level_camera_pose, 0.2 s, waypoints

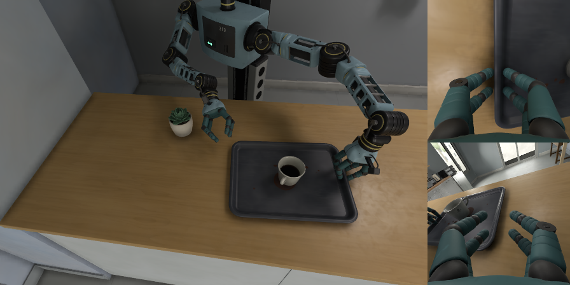R -9 637 565, 24 35 -91, -93 35 -11, 35, tips 18 -26 131, 19 26 131, -19 26 131, -19 -26 131. L 392 697 435, -19 98 -5, -98 -19 8, 14, tips 19 15 131, 19 -16 131, -19 -18 130, -19 15 131. Camera 716, -4 77 64, 100 5 0
R498659391524535409407535489035t500500500i500500500m500500500r500500500 L598674359481598495402481508014t500500500i500500500m500500500r500500500

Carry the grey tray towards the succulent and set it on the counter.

R498659391524535409407535489036i500501500 L597675358480598495402480508005t500495500i500505500m500503501r500496500
